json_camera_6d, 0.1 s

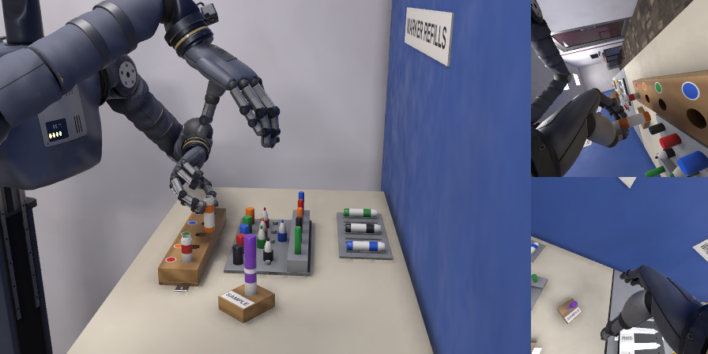R -43 -66 840, 0 95 31, 92 12 -38, 96, tips 15 -12 123, 21 106 124, 4 106 125, -13 107 122, -28 104 102. L -122 55 1146, 60 65 -47, 72 -18 67, 16, tips 14 -30 124, 24 -59 126, 6 -62 125, -10 -42 57, -22 -41 52. Base. Camera 517, -1 -95 -31
{"right": {"position": [-0.043, -0.066, 0.840], "rotation": [0.395, -0.282, 0.874, 0.919, 0.116, -0.377], "gripper": 0.096, "thumb": [0.015, -0.012, 0.123], "index": [0.021, 0.106, 0.124], "middle": [0.004, 0.106, 0.125], "ring": [-0.013, 0.107, 0.122], "little": [-0.028, 0.104, 0.102]}, "left": {"position": [-0.122, 0.055, 1.146], "rotation": [-0.347, 0.739, 0.578, 0.722, -0.183, 0.667], "gripper": 0.016, "thumb": [0.014, -0.030, 0.124], "index": [0.024, -0.059, 0.126], "middle": [0.006, -0.062, 0.125], "ring": [-0.010, -0.042, 0.057], "little": [-0.022, -0.041, 0.052]}, "base": [0.000, 0.000, 0.000]}

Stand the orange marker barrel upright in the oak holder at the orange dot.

{"right": {"position": [-0.043, -0.066, 0.840], "rotation": [0.394, -0.282, 0.874, 0.919, 0.116, -0.377], "gripper": 0.096, "thumb": [0.015, -0.012, 0.123], "index": [0.021, 0.106, 0.124], "middle": [0.004, 0.106, 0.125], "ring": [-0.013, 0.107, 0.122], "little": [-0.028, 0.104, 0.102]}, "left": {"position": [-0.140, 0.066, 1.129], "rotation": [-0.263, 0.782, 0.565, 0.753, -0.200, 0.627], "gripper": 0.001, "thumb": [0.016, -0.038, 0.122], "index": [0.022, -0.054, 0.124], "middle": [0.006, -0.058, 0.124], "ring": [-0.011, -0.043, 0.057], "little": [-0.021, -0.040, 0.053]}, "base": [0.000, 0.000, 0.000]}
